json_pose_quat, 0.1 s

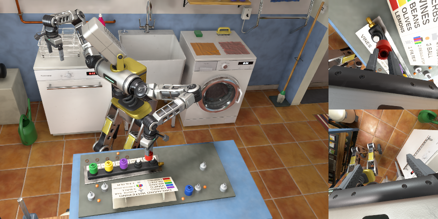R 251 -316 418, 0 0 -100, 0 -100 0, 110. L 240 453 170, -1 0 -100, 98 21 -1, 25. Base. Camera 991 1098 1316, -60 -46 -65, -66 75 8
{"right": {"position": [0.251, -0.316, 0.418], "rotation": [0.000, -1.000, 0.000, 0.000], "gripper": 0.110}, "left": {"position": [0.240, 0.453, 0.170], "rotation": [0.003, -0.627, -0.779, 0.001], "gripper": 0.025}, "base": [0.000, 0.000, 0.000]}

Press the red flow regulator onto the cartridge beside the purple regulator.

{"left": {"position": [0.271, 0.423, 0.163], "rotation": [0.000, -0.627, -0.779, 0.002], "gripper": 0.001}}
